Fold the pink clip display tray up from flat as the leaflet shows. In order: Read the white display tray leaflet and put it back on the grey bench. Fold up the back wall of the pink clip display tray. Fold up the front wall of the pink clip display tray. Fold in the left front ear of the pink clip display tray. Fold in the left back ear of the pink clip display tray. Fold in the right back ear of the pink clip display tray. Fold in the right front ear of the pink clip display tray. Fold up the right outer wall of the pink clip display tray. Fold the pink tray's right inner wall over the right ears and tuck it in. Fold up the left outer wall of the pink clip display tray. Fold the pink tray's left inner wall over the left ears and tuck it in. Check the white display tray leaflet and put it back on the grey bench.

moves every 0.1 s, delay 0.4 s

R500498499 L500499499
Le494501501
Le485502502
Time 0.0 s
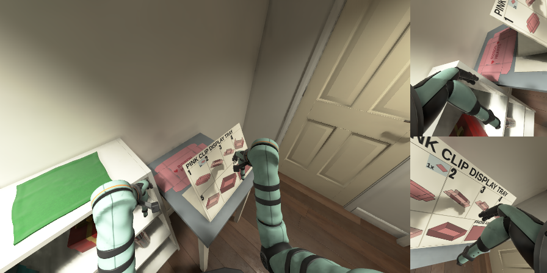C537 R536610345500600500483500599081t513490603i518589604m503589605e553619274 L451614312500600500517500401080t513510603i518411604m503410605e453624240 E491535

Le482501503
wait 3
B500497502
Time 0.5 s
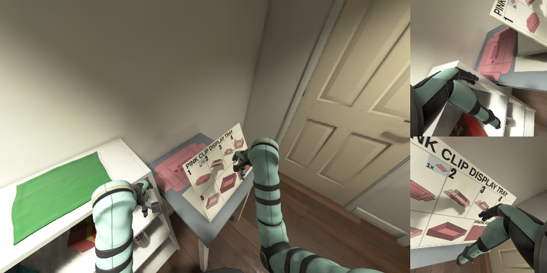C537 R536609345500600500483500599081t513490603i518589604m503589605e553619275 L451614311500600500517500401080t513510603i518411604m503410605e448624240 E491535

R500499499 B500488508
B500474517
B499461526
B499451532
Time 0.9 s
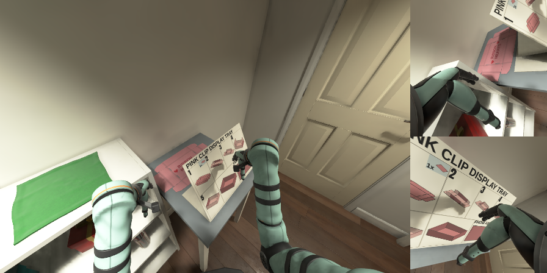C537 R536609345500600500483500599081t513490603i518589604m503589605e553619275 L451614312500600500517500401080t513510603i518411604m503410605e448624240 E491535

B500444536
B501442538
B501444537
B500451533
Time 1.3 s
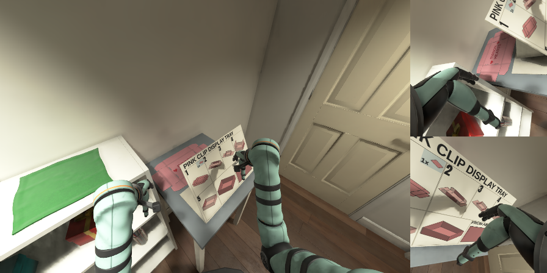C537 R538609345500600500483500599081t513490603i518589604m503589605e555619275 L452614312500600500517500401080t513510603i518411604m503410605e450624241 E491535

B500461526
B500473517
B499487508
hold
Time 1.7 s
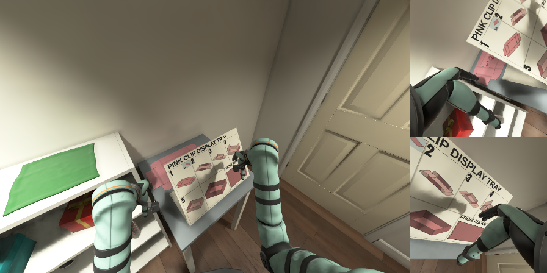C537 R536610345500600500483500599081t513490603i518589604m503589605e551619274 L450614312500600500517500401080t513510603i518411604m503410605e446624240 E491535

hold
hold
hold
hold
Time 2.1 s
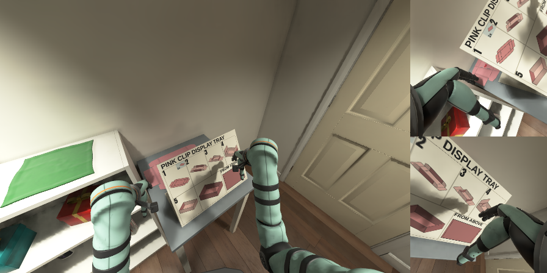C537 R535610344500600500483500599081t513490603i518589604m503589605e551619274 L450614311500600500517500401080t513510603i518411604m503410605e446624240 E491535

hold
hold
hold
hold
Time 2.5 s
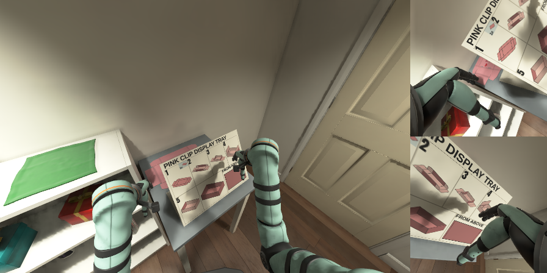C537 R536610345500600500483500599081t513490603i518589604m503589605e553619274 L451614312500600500517500401080t513510603i518411604m503410605e448624240 E491535

Le483500503
Le463499507
Le453496509
Le449491512
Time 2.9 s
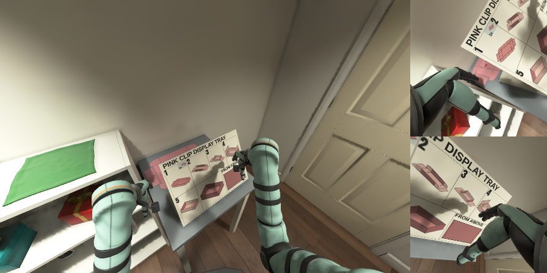C537 R536610345500600500483500599081t513490603i518589604m503589605e553619274 L451614312500600500517500401080t513510603i518411604m503410605e448624240 E491535

Le446485513
L500498499e445479515
Le444471518
Le445464520
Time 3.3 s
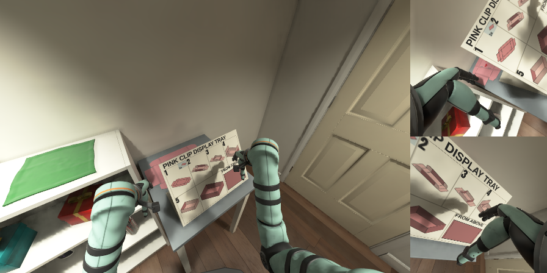C537 R536610345500600500483500599081t513490603i518589604m503589605e553619274 L451614312499600500517500402080t513510603i518411604m503410605e429622244 E491535

Le450458521
Le455453521
R501493499501498500500e504498504 L500493499e467456520
R501481499503494501500e511495511 L500482499e484469517
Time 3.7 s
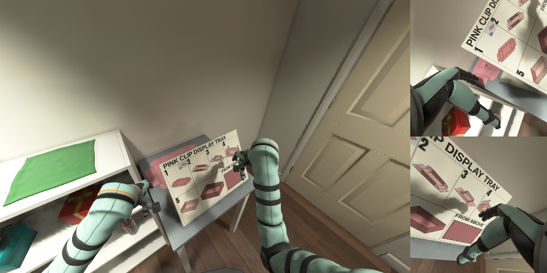C537 R536610345500600500483500599081t513490603i518589604m503589605e553619274 L451614312499600500517500401080t513510603i518411604m503410605e405610251 E491535

R501469498505490502500e519491519 L500473498500501499500
R502460498506487502500e527486526 L498468498500502499500
R501456498507486503500e534480530 L492468498501504500500
R499456498506487503500e539475531 L484471497502508500500
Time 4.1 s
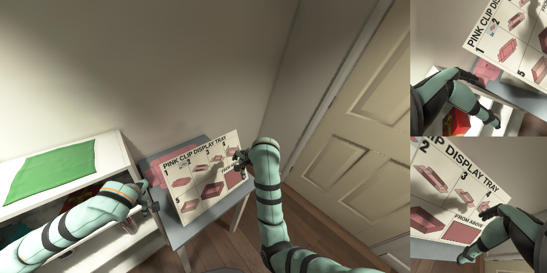C537 R536606345500600502479498598081t513490603i518589604m503589605e555618276 L451611311500600500517500402080t513510603i518411604m503410605e391593260 E491535

R494459498504489502500t500501500i500499500m500499500e540469530 L477476495503512499500
R487463497502492501500e538463529 L471480494503515498500
R479467496499496500500t500502501i500499501e534455531 L468482493504516498500e485509459
R470471496496501500500i500499501m500498500e528443534 L467484493505516499500e490512460
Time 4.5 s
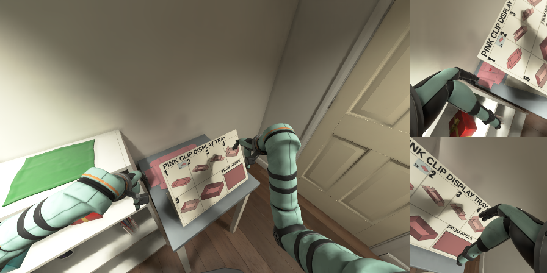C537 R536588344495599511460488591081t513490603i518589604m503589605e569610289 L447597311500600502510502401080t513510603i518411604m503410605e385584261 E491535

R464472496493504499500t500503501i500497501m500499500e515436535 L466485494505516499500e494512463
R460472496492505499500t500508502i500494501m500498500 L466485495505516499500e497510467
R457472496492506498500t500503500i500499500 L467486494505516499500e499508474
R456471495492507498500t500505501i500498500m500498500e474437525 L467486494504516499500e499506480
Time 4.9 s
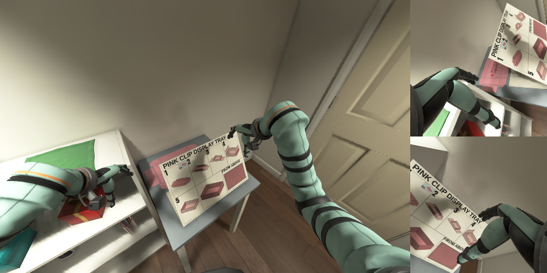C537 R527574343495599510455489588081t513491604i518588605m503588605e585589303 L434589308504600507486508401080t513510603i518411604m503410605e379587244 E491535

R456471495492507498500t500516502i500491502m500494501e471437519 L467485494504516499500e500503487
R456471495492506499500t500501500i500497500m500496500 L468485494504515499500e499500491
R456471495493506499500t500500499i500498499m500495500 L469485494504515499500e497497494
R456471495493506498500t500495498m500496499 L469484494504516499500e496494498
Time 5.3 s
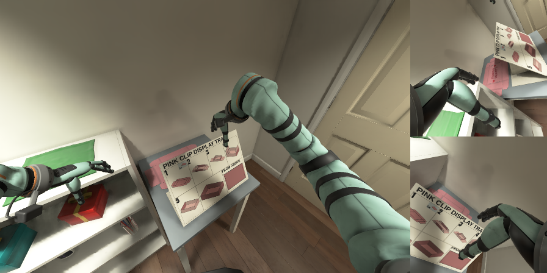C537 R508563341500600498463502593076t513497605i518584605m503586605e578561317 L419583306509599513462516409080t513510603i518411604m503410605e378591231 E491535

R458472496493506498500t500499499i500498499m500495500 L471486494504515499500
R460473496493506499500t500502500i500497500m500498500 L475488495504513499500
R465476496494505499500t500515500i500489501m500495500 L483491497502509500500
R473482496496504499500t500501500i500498500m500499500 L494494498
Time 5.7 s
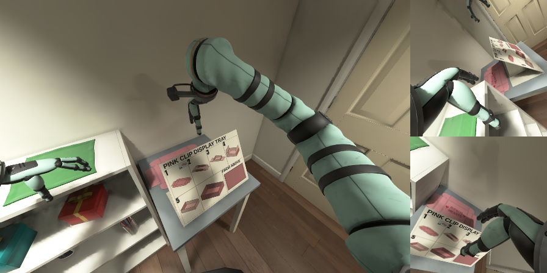C537 R489551339504599486473515595066t513501605i518579605m504580605e560538320 L404577304515597517442523422080t513510603i518411604m503410605e377590228 E491535

R483488497498503500500t500513500i500490500m500494500
R494494498t500495499i500504499m500499500 L503498499500500500500
Ri500504500m500501500
R502498499500500500500m500502500
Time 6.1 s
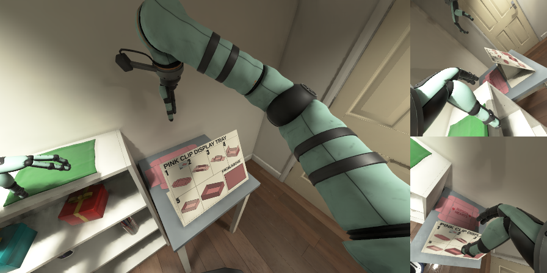C537 R474541338506597476481525595053t513508605i518572606m504576605e543524316 L397574303519597518432526432080t513510603i518411604m503410605e376586228 E491535

Rt500496500
hold
hold
hold
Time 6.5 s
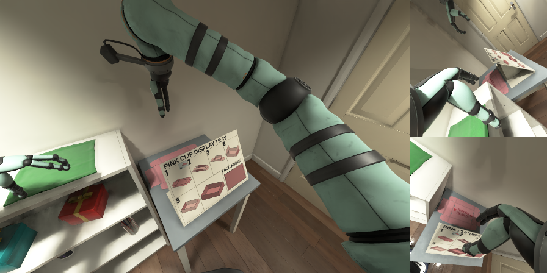C537 R471540338505597475482526595058t513505604i518575605m504576605e540523315 L397573303519597518432526432080t513510603i518411604m503410605e375586228 E491535

R503497498 L502498498
L503497498
hold
hold
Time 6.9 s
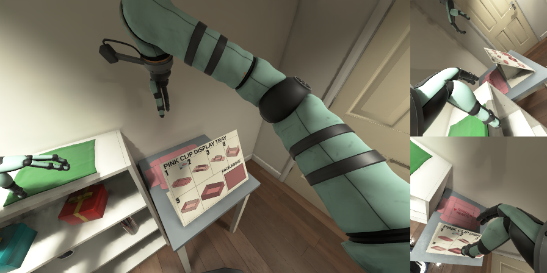C537 R471540337505597475482526595060t513503605i518576606m504576605e541523315 L397574303519596518432526432080t513510603i518411604m503410605e376586228 E491535

hold
B500499501
B502493505
B505484512
L505498501 B508474519
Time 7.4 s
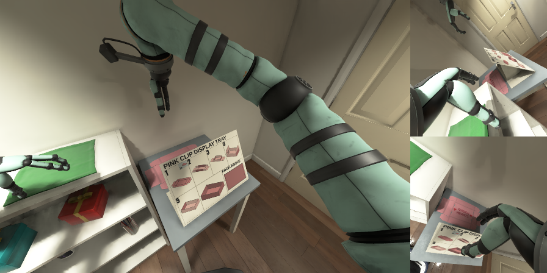C537 R471539337505597475482526595060t513503605i518576606m504576605e541522315 L397573302519597518432526432080t513510603i518411604m503410605e376586228 E491535

B511465525
B514456532
R505499500 B516449537
B518444541
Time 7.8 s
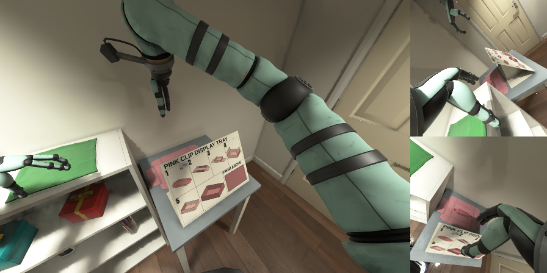C537 R472539338506597475482526595060t513503605i518576606m504576605e544523316 L398574303519596518432527432080t513510603i518411604m503410605e378586230 E491535

B519441544
B520438546
B521438546
B520439545
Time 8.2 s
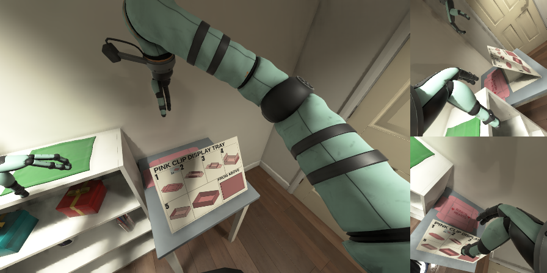C537 R472539338505597475482526595060t513503605i518576606m504576605e541523315 L397573303519597518432526432080t513510603i518411604m503410605e376586229 E491535

B519441543
B518445540
B516451536
B513458531
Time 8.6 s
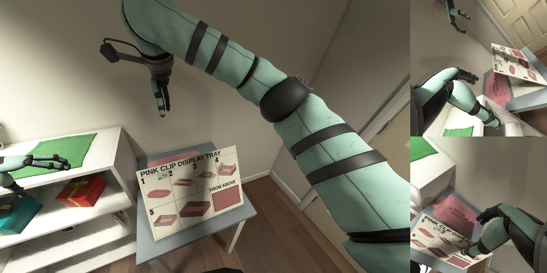C537 R472539337505597475482526595060t513503605i518576606m504576605e540522315 L397573303519597518432526432080t513510603i518411604m503410605e375586228 E491535

B510467525
B507476517
B505486510
hold
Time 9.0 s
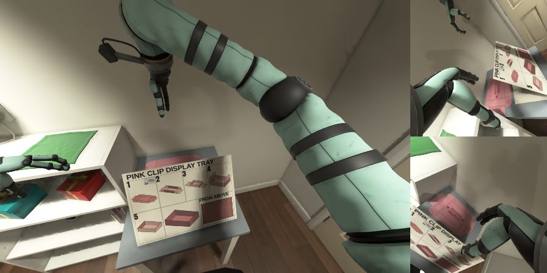C537 R471539337505597474482526595060t513503605i518576606m504576605e539522314 L396573302519597518432526432080t513510603i518411604m503410605e374586227 E491535

hold
hold
hold
hold
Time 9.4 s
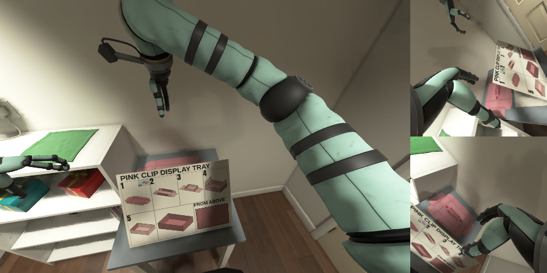C537 R471539337505597475482526595060t513503605i518576606m504576605e539522314 L396573302519597518432526432080t513510603i518411604m503410605e374586227 E491535

hold
hold
hold
hold
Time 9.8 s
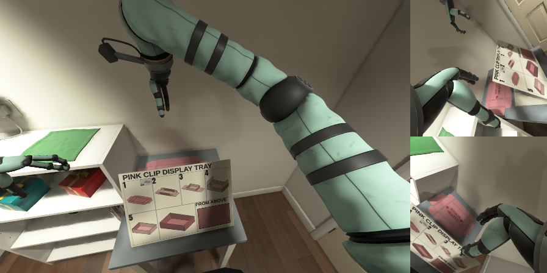C537 R472539337506597475482526595060t513503605i518576606m504576605e541522315 L397573303519596518432526432080t513510603i518411604m503410605e376586228 E491535

R500499498
R502503499e503496499 L502503499e495495493
R503510500e507494498 L503509500e490494486
R503515500e506499498 L502514500e490498486
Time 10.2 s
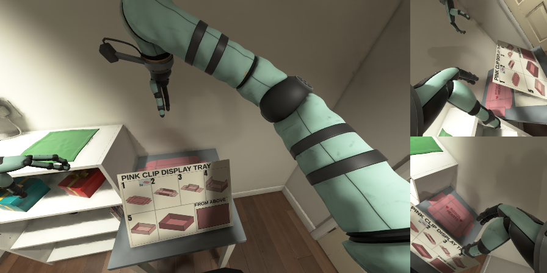C537 R471539337505597475482526595060t513503605i518576606m504576605e541522314 L397573302519597518432526432080t513510603i518411604m503410605e376586228 E491535

R502519500e505504499 L501519500500500500500e492504488
R501524500499500500500e504508501 L500524500e494508489
R501523500e503511502 L500523499e496511492
R501517500e502511502 L501518499500500500500e496511496
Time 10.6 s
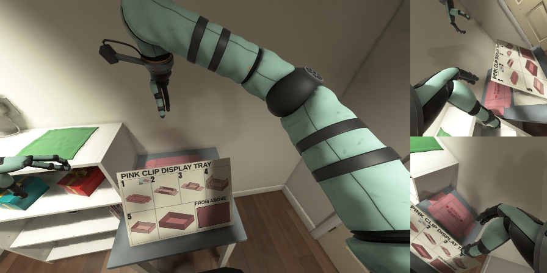C538 R472540336506597475482526595060t513503605i518576606m504576605e544517313 L397574302519597518432526432080t513510603i518411604m503410605e373581222 E491535

R502516499e501512502 L502516499e496512497
R502520498e501514503 L502519499e497515497
R502520499e501515503 L501520499e498515498
R501517500e500514503 L501517499e498514499
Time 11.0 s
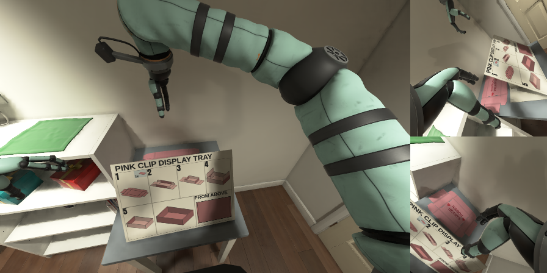C540 R473541333506596474482527595060t513503605i518576606m504576605e546511310 L398575298519597517432526432080t513510603i518411604m503410605e371575214 E491535

R501517499e500514503 L501517499e498515499
R501518498e501514503 L501518499e498516500
R502517499e500515503 L502518499e498516500
R501519499e500515504 L502519499e498518500
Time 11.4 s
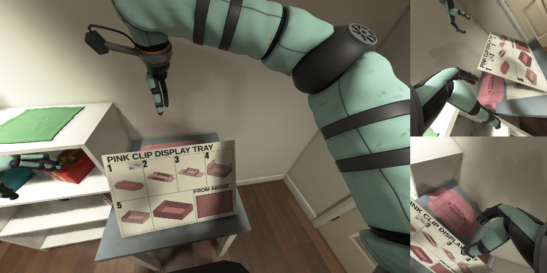C542 R473540328506596474482527595060t513503605i518576606m504576605e548507306 L399573293519597517432526432080t513510603i518411604m503410605e371571208 E491535

R501519499e500515504 L501519499e499518500
R502516498e501513503 L501516498e499516500
R502515497e501512502 L501515498e499516500
R502513498e500511501 L501514498e498516501
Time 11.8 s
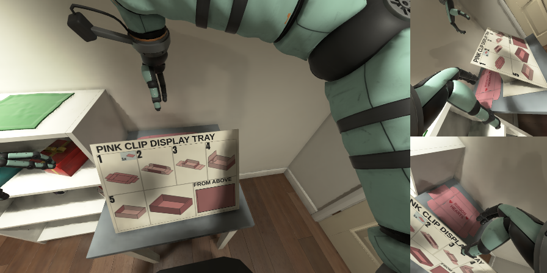C544 R474538323506596474482527595060t513503605i518576606m504576605e550502302 L400571288519597518432526432080t513510603i518411604m503410605e371568202 E491535

R501508498e499510499 L502509498e498514502
R501503497501500500500e499504498 L502503498e498507501
R502498497e500498497 L501499498e499500500
Le500498500
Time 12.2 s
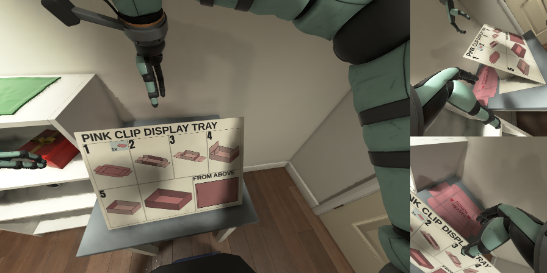C547 R475534317505596474483527595060t513503605i518576606m504576605e552496297 L401568282519597518431526432080t513510603i518411604m503410605e372564196 E491535

hold
hold
L501500501500500500500
E507503
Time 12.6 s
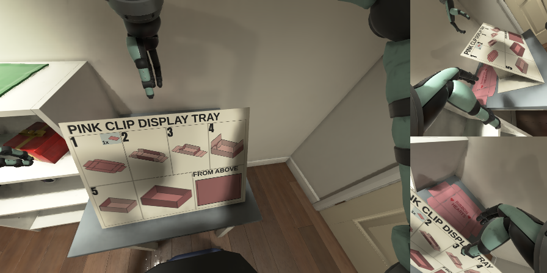C548 R476531314505597475483526595060t513503605i518576606m504576605e552492293 L401565280519597518431526432080t513510603i518411604m503410605e372562193 E491535

E522510
E537516
E538516
hold
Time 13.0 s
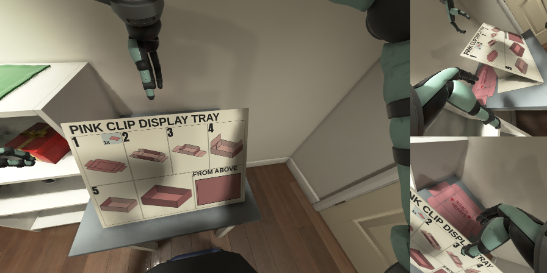C548 R477531314505597475483526595060t513503605i518576606m504576605e553492293 L401565281519597518431526432080t513510603i518411604m503410605e371562195 E491535

hold
hold
hold
hold
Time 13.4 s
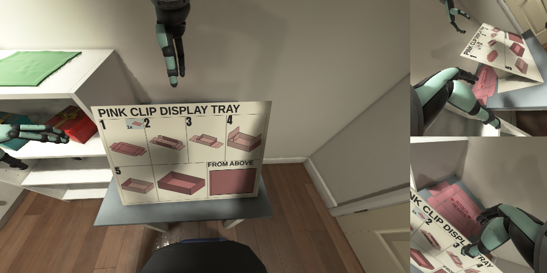C552 R489530318502597474497526597060t513503605i518576606m504576605e561491287 L410564295521597515422526443080t513510603i518411604m503410605e368561214 E499539

hold
R501499499
R502504498t500504500i500496500m500496500
R503514496500500501500i500498500m500498500
R504522495t500501500i500499500
R505525494t500504500i500496500m500495500
